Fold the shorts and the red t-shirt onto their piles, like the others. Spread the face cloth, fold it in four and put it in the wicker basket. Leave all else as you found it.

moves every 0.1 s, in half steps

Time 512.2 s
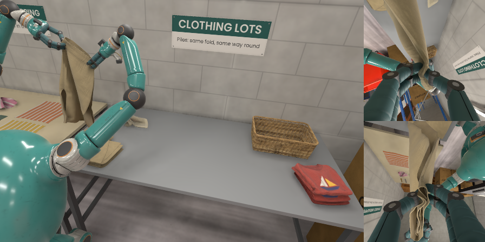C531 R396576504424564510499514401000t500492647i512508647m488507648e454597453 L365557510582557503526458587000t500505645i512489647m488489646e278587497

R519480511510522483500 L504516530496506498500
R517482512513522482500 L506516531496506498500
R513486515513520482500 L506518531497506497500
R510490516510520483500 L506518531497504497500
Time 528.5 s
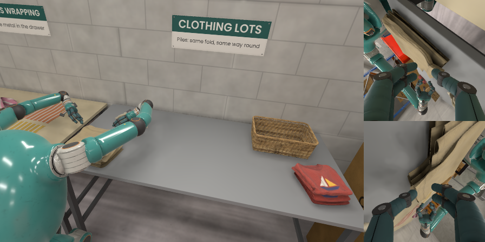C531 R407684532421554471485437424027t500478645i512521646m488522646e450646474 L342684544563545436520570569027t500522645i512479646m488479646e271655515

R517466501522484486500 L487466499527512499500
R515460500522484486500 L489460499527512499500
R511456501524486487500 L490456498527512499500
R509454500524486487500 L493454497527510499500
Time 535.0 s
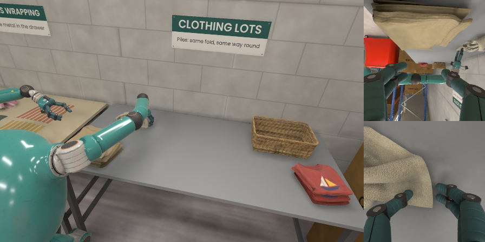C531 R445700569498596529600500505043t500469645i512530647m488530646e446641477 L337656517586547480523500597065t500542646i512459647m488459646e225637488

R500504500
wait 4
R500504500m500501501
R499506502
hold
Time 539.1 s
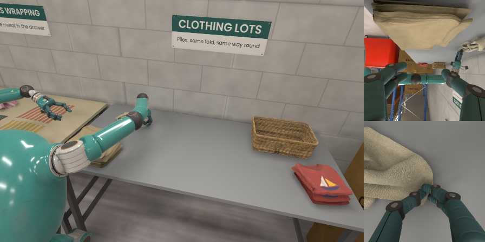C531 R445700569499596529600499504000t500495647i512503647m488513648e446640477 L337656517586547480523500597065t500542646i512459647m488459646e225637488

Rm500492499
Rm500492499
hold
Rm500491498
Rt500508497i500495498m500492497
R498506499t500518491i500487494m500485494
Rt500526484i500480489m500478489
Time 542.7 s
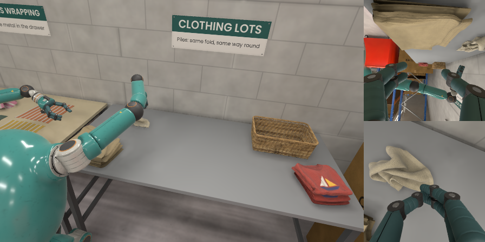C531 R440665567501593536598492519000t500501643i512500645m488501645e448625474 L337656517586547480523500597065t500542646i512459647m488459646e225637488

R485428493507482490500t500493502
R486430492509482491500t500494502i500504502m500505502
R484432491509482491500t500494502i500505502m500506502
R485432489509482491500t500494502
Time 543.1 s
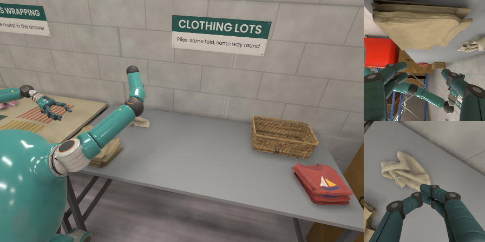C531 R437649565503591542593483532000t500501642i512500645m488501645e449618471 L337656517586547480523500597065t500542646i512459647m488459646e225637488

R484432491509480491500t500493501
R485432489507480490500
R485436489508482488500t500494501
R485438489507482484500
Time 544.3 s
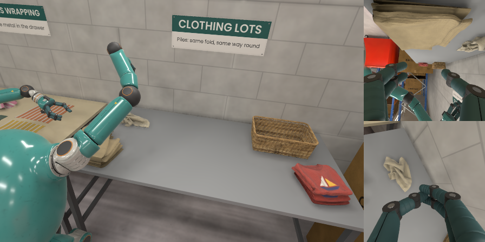C531 R427607557514577562554442560000t500498640i512499644m488501643e448600463 L337656517586547480523500597065t500542646i512459647m488459646e225637488

R486442483507480479500m500510504
R487444481507480479500i500509504
R487446481507480479500
R488452483508482482500m500501500
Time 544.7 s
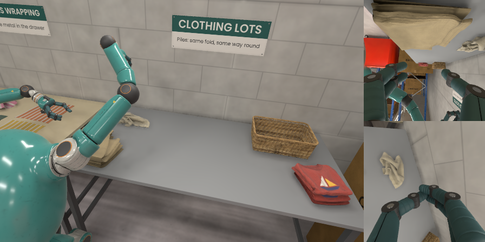C531 R424595553516571568535431564000t500497640i512498644m488510647e447595460 L337656517586547480523500597065t500542646i512459647m488459646e225637488

R491462485507486484500m500498500
R494472489506490487500t500488503i500512505
R494480493503492493500m500497500e496488489
R497488497t500489503
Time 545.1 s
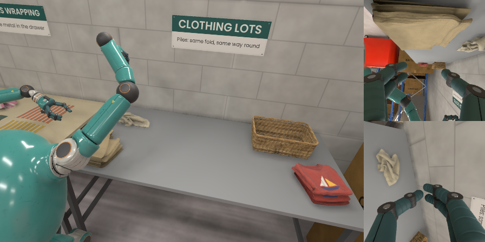C531 R423590551517567572524426563003t500488643i512508648m488507647e447593457 L337656517586547480523500597065t500542646i512459647m488459646e225637488

Rt500493502i500503501m500498500
R500500500i500499500m500498500
Rt500493501i500499499m500500499
Rt500504497i500491495m500493496
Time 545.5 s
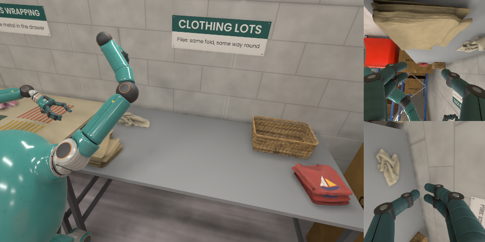C531 R423589550517567572524426563008t500481644i512508648m488506647e447593457 L337656517586547480523500597065t500542646i512459647m488459646e225637488

Rt500516493i500484492m500486493
Rt500524488i500480489m500481490
R500500500t500518491i500485492m500486492
Rt500510496i500492496m500492496
Rt500503499i500497499m500497499
Rt500497502i500502501m500502501
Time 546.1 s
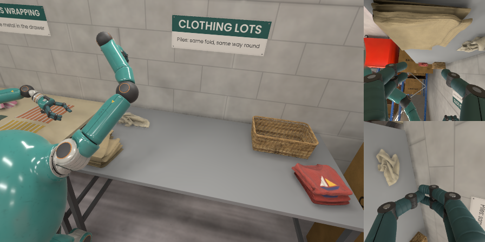C531 R423589550517567572524426563000t500492640i512498643m488498643e447593457 L337656517586547480523500597065t500542646i512459647m488459646e225637488

Rt500491503i500506503m500506503
Rt500491503i500506503
hold
Rt500504499i500497499m500497499
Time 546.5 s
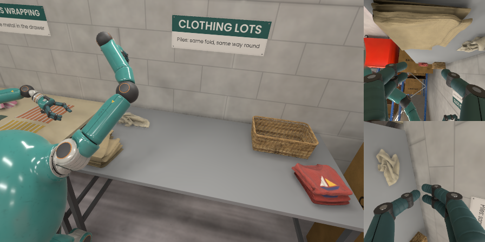C531 R423589550517567572524426563003t500483643i512503646m488503646e447593457 L337656517586547480523500597065t500542646i512459647m488459646e225637488

Rt500516494i500488494m500488494
Rt500523489i500482490m500483490
Rt500518491i500486492m500487492
Rt500511495i500491495m500491495 B500499501
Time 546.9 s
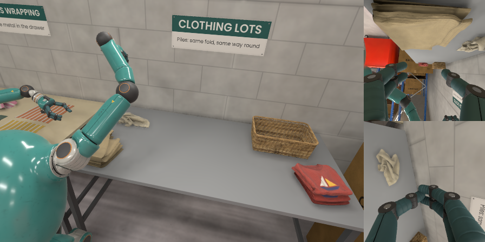C531 R423589550517567572524426563000t500493640i512497643m488497643e447593457 L337656517586547480523500597065t500542646i512459647m488459646e225637488

Rt500504499i500496499m500496499 B500495508
Rt500497501i500501501m500501501 B501489519
Rt500492503i500506503m500505503 B501481530
Ri500505502m500505502 B501475539
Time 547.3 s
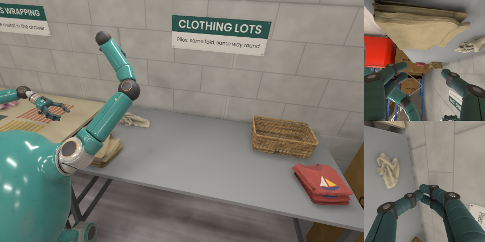C531 R418589555512567573520426565000t500488642i512500645m488500645e448592462 L335656516587547485517500599065t500542646i512459647m488459646e225637481

B502471546
Rt500504499i500497499m500497499 B503469550
Rt500515493i500489494m500489494 B503468552
Rt500522488i500483490m500483490 B502468551
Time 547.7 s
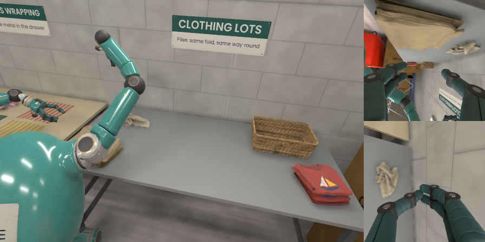C531 R408589564500567574510426567000t500491642i512498644m488498644e451592476 L331656512588547499501500600065t500542646i512459647m488459646e228637462

Rt500518491i500486492m500486492 B502470548
R501500498501500498500t500509496i500493496m500493496 B502475541
R497500501t500502500i500498499m500498499 B501480532
Rt500495502i500503501m500503501 B501487522
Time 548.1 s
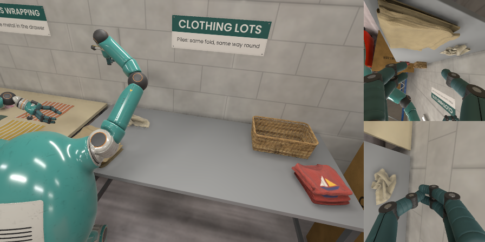C531 R399589569492567574502426567000t500492641i512498644m488498644e452592488 L329656509588547509489500599065t500542646i512459647m488459646e232637446

Rt500492503i500505503m500505503 B500494511
Rm500504502
hold
Rt500504498i500497498m500497498
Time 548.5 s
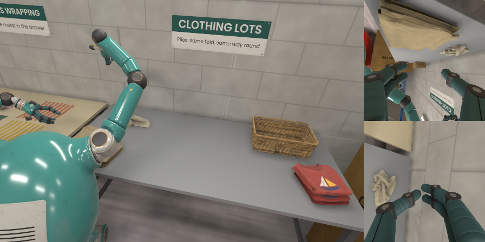C531 R397589569492567574501426567000t500485644i512502646m488502646e452592489 L328656509588547510488500599065t500542646i512459647m488459646e233637443

Rt500515493i500489493m500489494
Rt500522488i500483489m500483490
Rt500518491i500486492m500486492
Rt500509496i500493496m500492496
Rt500502500i500498500m500498500
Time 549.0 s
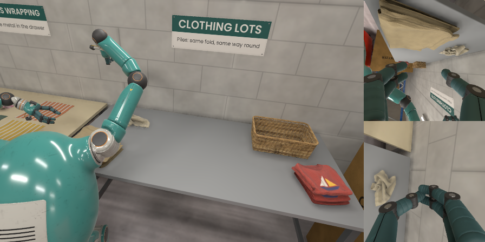C531 R397589569492567574501426567000t500493641i512497643m488497643e452592489 L329656509588547510489500599065t500542646i512459647m488459646e233637443

Rt500495502i500503502m500503502
Rt500492503i500505503m500505503
R504504500499504502500t500491502i500508502m500508502
R510512498497510507500t500486503i500518503m500518503
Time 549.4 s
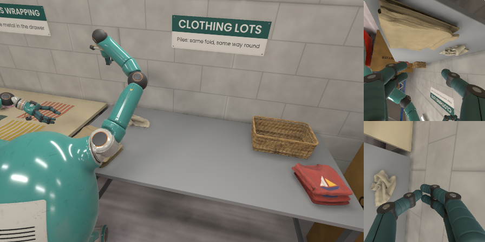C531 R398590569492567574502426567000t500486644i512502646m488502646e452592489 L329656509588547510489500599065t500542646i512459647m488459646e233637443

R517522497494520513500t500484502i500525502m500521501
R522530495492526514500t500486501i500524501m500521500
R527532495491528516500m500517500
R527534495490530517500
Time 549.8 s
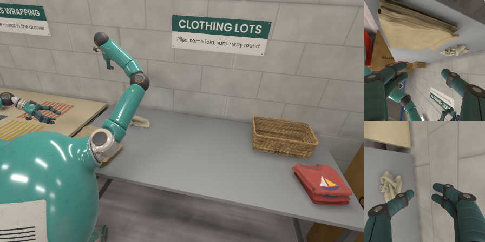C531 R403596568498571571522431569038t500470645i512527647m488524647e455594489 L329656509588547510489500599065t500542646i512459647m488459646e233637443

R526534496490530517500t500499500i500503499m500505500
R526534496490530517500
R524534496492528518500
R523534497490528517500
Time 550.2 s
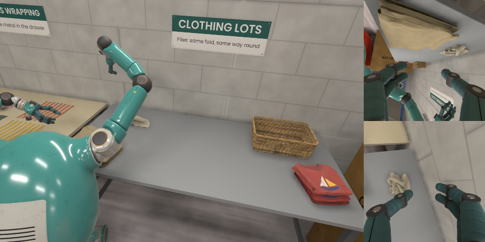C531 R408603567503576565546441566043t500469645i512529646m488529647e458597490 L329656509588547510489500599065t500542646i512459647m488459646e233637443

R525534498490530517500
R523534497490530517500
R523536497490530517500
R523536497490530517500
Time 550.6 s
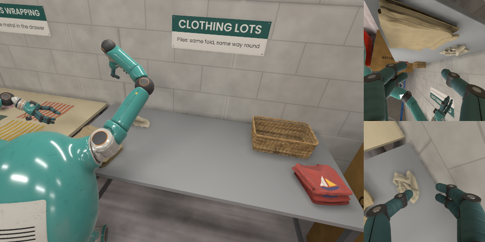C531 R414611567506581558567454558043t500469645i512529646m488529647e460600490 L329656509588547510489500599065t500542646i512459647m488459646e233637443

R523536497490528517500
R521536498490528517500
R521534498491530516500
R521534498491530516500
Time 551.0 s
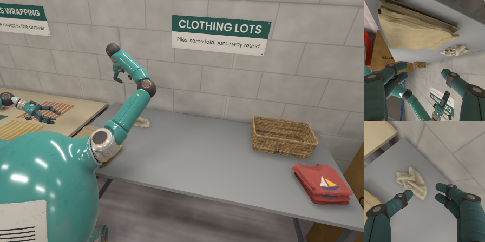C531 R418619566507586550584467543043t500469645i512529646m488529647e462603491 L329656509588547510489500599065t500542646i512459647m488459646e233637443

R521536498492530518500
R521536498492530518500
R521536498490528517500e512508497
R518536499490528517500
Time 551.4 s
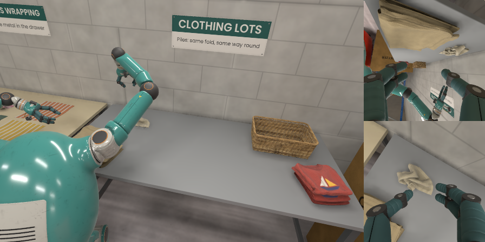C531 R423627565506590542595482525043t500469645i512529646m488529647e465605491 L329656509588547510489500599065t500542646i512459647m488459646e233637443

R518536499490530517500
R518538499490530517500
R518536499492530514500
R515538500493532510500
